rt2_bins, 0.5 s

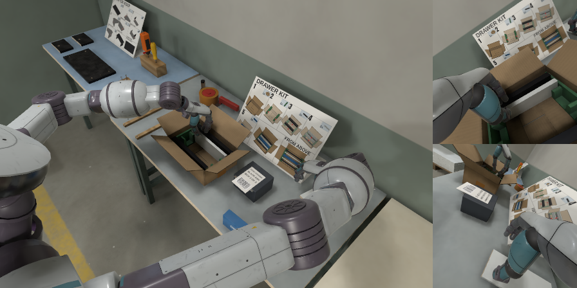R 929 -186 66, -2 2 -100, 19 98 1, 88, tips 21 3 153, 29 112 155, 6 112 154. L 787 293 120, -1 -5 -100, -100 4 1, 19, tips 20 -40 153, 27 -79 154, 6 -79 154. Base. Camera 204 -479 1009, 46 53 -71, 75 -66 0

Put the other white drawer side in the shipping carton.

0 128 128 128 128 128 128 66 128 128 128 128 128 128 128 128 128 109 135 207 130 129 130 153 128 136 128 129 120 128 128 120 128 128 128 128
